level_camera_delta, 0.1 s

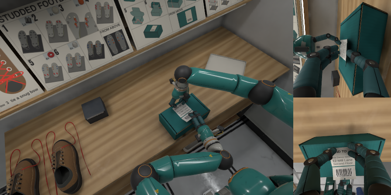R 100 728 419, 0 100 0, 85 1 53, 27, tips 0 -23 145, 12 21 147, -12 22 146. L 158 713 329, -26 33 91, 19 94 -28, 19, tips 0 20 146, 12 -17 147, -12 -17 147. Base. Camera 1636, -8 84 54, 100 10 0

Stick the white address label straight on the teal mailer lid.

R501509502500500500504t500499500i500503501m500502502 L503499497500500500485t500494497i500500500m500500500 B500500500
